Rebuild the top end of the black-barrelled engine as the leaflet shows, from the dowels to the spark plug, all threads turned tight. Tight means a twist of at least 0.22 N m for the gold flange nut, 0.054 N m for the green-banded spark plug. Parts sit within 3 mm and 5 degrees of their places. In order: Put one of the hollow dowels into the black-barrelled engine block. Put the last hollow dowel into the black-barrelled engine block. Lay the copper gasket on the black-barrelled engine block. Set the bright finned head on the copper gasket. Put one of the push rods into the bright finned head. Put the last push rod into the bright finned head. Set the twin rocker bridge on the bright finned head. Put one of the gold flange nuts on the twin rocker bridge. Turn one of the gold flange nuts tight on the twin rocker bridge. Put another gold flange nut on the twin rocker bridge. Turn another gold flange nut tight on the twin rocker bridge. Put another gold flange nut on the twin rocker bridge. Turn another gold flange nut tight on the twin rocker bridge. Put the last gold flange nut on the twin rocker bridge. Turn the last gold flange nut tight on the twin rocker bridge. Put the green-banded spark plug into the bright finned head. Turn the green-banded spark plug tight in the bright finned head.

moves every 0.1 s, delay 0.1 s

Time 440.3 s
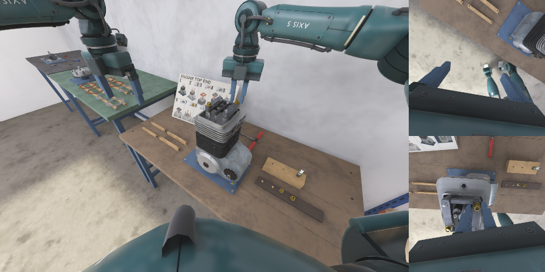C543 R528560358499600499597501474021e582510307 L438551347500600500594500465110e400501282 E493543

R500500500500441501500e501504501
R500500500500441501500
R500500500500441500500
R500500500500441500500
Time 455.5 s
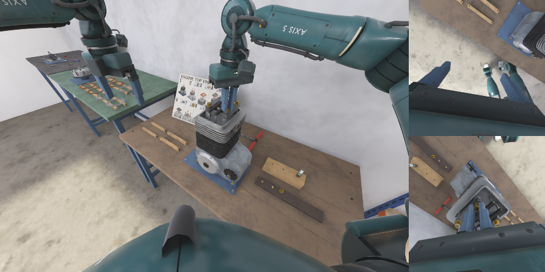C543 R517559344499600499402499479011e583515309 L438551347500600500594500465110e400501282 E493543

R500502500500559500500
R501502500500559499500
R501502500500559499500e499490496
R501502500500559499500
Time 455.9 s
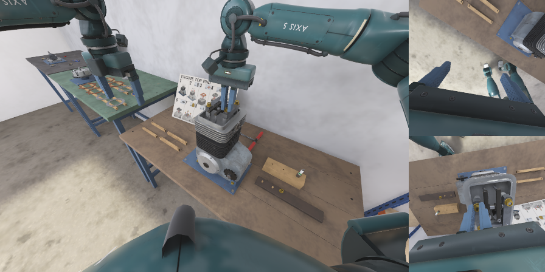C543 R517559344499600499423500563011e582512308 L438551347500600500594500465110e400501282 E493543

R501502500500558499500
R501502500500558499500
R501502500500559499500e498489495
R501502499500559499500
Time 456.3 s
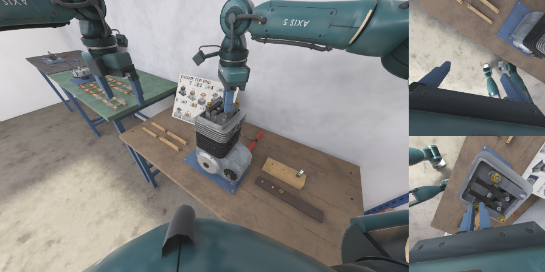C543 R517559344499600499502501600011e582508306 L438551347500600500594500465110e400501282 E493543

R501502499500559499500
R502502499500559499500e497489495
R502502499500558499500
R502502499500558499500
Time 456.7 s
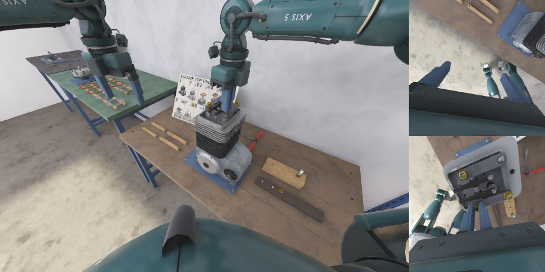C543 R517558344498600499579502561011e581503304 L438551347500600500594500465110e400501282 E493543

R502502498500558499500e494487494
R502503498500559499500
R501503498499559499500
R501503498499558499500e492486493
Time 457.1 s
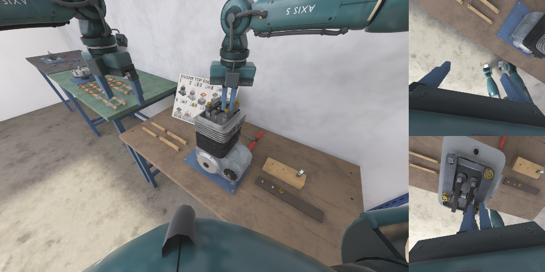C543 R517558345498600500597502476011e579497301 L438551347500600500594500465110e400501282 E493543

R501503498499559499500
R501503498499560499500
R501503498499555499500e496495497
R501503498499534499500
